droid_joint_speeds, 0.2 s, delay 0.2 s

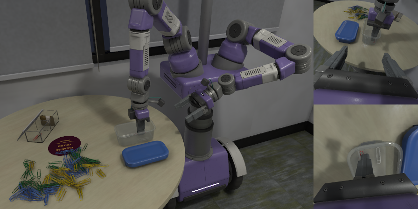R joints 34 30 -23 130 -3 5 41, 222 -422 19, 0 0 -100, 100 0 0, 0. L joints 14 88 45 126 1 -25 81, 260 -247 95, 0 -91 -42, -100 0 0, 94. Torso joints 200. Camera 1109 -701 690, -80 32 -50, 37 93 0

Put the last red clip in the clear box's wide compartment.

[0.00, 0.02, 0.01, -0.11, 0.01, 0.09, 0.00, 0.98, 0.01, 0.00, 0.00, 0.01, 0.00, 0.00, 0.00, 0.00, 0.000]
